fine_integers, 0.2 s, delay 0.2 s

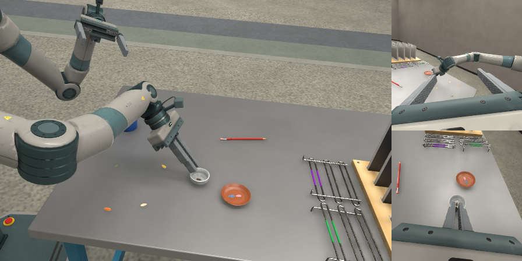R 769 -74 52, 59 -19 -79, -31 -95 0, 9. L 471 208 303, 37 -93 -9, -84 -37 38, 128. Camera 736 -791 703, 4 81 -58, 100 -1 6
76879,-7385,5242,28439,-4480,9788,911,47096,20820,30284,16587,-6976,11533,12800

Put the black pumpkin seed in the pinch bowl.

78318,-7941,2986,28441,-4470,9792,894,47098,20812,30285,16589,-6983,11545,12800
